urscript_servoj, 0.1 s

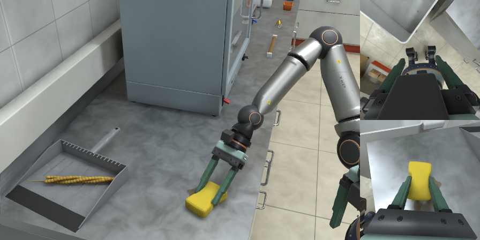R joints 11 136 -30 128 -18 12 -45, 424 -360 22, 69 25 -68, 35 -94 0, 44. L joints 148 5 -108 75 -32 97 -116, 347 -5 196, 0 0 -100, 0 -100 0, 80. Torso joints 158. Camera 814 246 736, -38 -74 -56, -89 46 0
servoj([0.1999, 2.3685, -0.5191, 2.2292, -0.3168, 0.2073, -0.7847]) # right
rq_move(116) # right
servoj([2.5796, 0.0944, -1.8918, 1.3105, -0.5671, 1.6968, -2.0314]) # left
rq_move(0) # left
set_torso([0.158])

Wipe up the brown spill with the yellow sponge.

servoj([0.2047, 2.3203, -0.5421, 2.1404, -0.3364, 0.2730, -0.8143]) # right
rq_move(122) # right
servoj([2.5789, 0.0921, -1.8919, 1.3068, -0.5671, 1.6988, -2.0322]) # left
